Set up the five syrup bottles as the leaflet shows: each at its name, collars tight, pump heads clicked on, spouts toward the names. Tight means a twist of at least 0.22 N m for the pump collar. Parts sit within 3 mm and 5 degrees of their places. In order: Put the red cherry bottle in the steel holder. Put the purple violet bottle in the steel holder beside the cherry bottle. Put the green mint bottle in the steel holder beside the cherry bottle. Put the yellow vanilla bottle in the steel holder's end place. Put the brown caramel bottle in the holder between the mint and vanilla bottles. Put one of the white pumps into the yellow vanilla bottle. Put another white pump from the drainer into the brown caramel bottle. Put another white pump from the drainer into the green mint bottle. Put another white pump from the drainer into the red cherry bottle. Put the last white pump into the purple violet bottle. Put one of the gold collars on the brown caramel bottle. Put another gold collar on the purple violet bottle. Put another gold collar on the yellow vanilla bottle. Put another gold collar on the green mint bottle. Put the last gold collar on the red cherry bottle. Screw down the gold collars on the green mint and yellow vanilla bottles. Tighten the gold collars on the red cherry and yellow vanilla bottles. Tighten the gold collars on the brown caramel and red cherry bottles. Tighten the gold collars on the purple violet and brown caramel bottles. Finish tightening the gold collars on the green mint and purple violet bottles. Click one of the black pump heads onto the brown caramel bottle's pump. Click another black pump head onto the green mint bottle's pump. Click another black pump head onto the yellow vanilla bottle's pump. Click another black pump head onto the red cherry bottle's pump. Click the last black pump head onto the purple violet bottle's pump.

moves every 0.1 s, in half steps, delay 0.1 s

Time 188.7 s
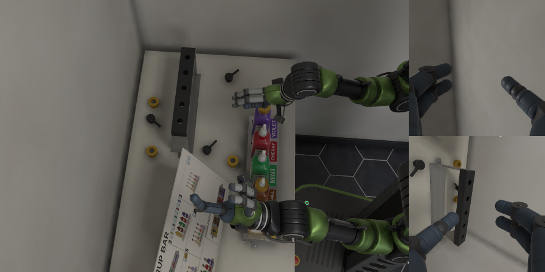C565 R520807415417554510445417494046t500468645i512531646m488531646e634796421 L501713318453412501412547503063t500541646i512460647m488460646e619794314

R478572445439578477500
R488576449443578469500
R494580456448578462500
R496586466452576456500
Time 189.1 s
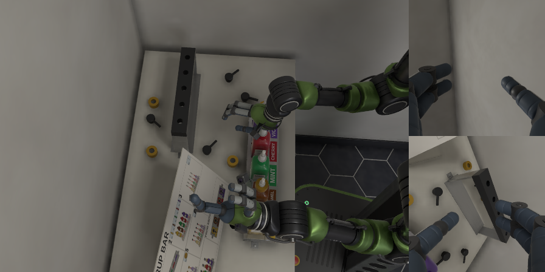C565 R516820407433570523445431547046t500468645i512531646m488531646e623796419 L500713318453412501412547503063t500541646i512460647m488460646e619794314

R495592476456574448500
R495602484461568440500
R496610490465562432500
R502616494469554429500
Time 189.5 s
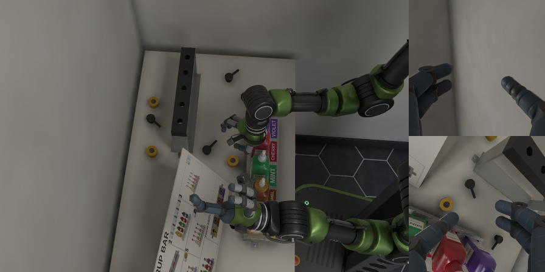C565 R516837403469592525456463582046t500468645i512531646m488532646e607793417 L500713318453412501412547503063t500541646i512460647m488460646e619794314

R506620498473546433500
R510618500478534447500
R510612500483526467500
R508594502489516485500
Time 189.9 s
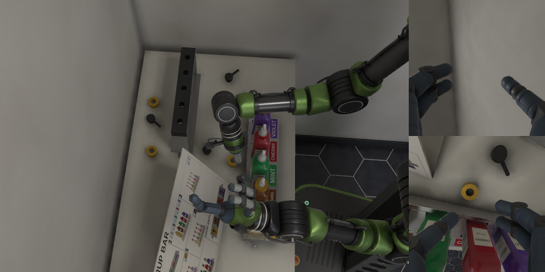C565 R517858402510599514471490595046t500468645i512531646m488532646e590787418 L500713318453412501412547503063t500541646i512460647m488460646e619794314

R506570500
R504544500496504502500
hold
R502508500
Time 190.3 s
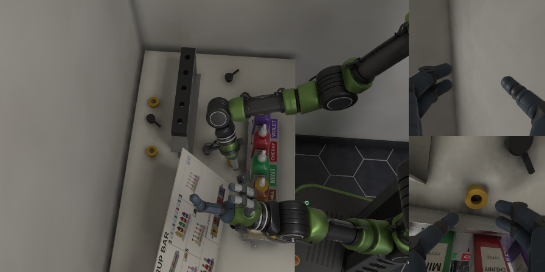C565 R518869402515599509476495597046t500468645i512531646m488532646e587785418 L501713318453412501412547503063t500541646i512460647m488460646e619794314

hold
hold
hold
R502508502500498500500
R502520502
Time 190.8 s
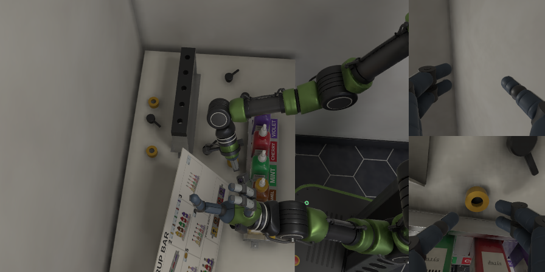C565 R518870402514599509476495597046t500468645i512531646m488532646e587785418 L500713318453412501412547503063t500541646i512460647m488460646e619794314

R502540500
R502554500
R502554500
R502542500
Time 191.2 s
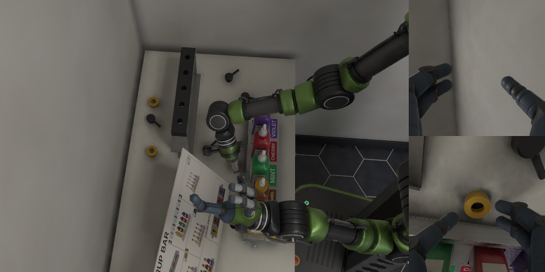C565 R518877402514599509476495597046t500468645i512531646m488532646e582782418 L501713318453412501412547503063t500541646i512460647m488460646e619794314

R502522500
hold
hold
hold
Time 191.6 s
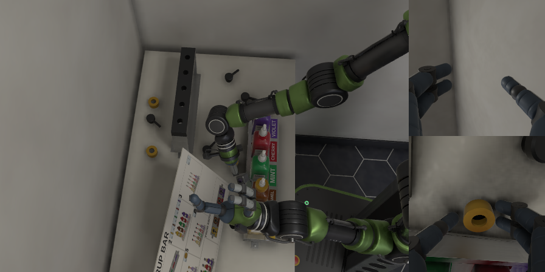C565 R518881402514599509476495597046t500468645i512531646m488532646e580781418 L500713318453412501412547503063t500541646i512460647m488460646e619794314

hold
hold
Rt500504500i500495500m500496500
hold
Rt500504500i500495500m500496500
